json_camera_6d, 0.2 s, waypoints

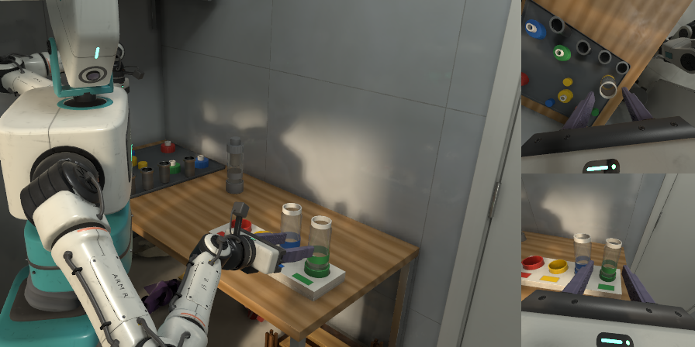R 75 159 1105, 65 4 76, 72 29 -63, 68. L -455 -130 1592, -3 93 38, -9 37 -92, 66. Camera 1547, 4 -92 -38
{"right": {"position": [0.075, 0.159, 1.105], "rotation": [0.243, -0.958, -0.156, 0.725, 0.286, -0.627], "gripper": 0.068}, "left": {"position": [-0.455, -0.130, 1.592], "rotation": [0.995, 0.063, -0.075, -0.093, 0.373, -0.923], "gripper": 0.066}}

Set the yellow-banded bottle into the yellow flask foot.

{"right": {"position": [0.075, 0.159, 1.105], "rotation": [0.243, -0.957, -0.156, 0.724, 0.286, -0.628], "gripper": 0.068}, "left": {"position": [-0.455, -0.126, 1.594], "rotation": [0.995, 0.066, -0.073, -0.092, 0.374, -0.923], "gripper": 0.066}}
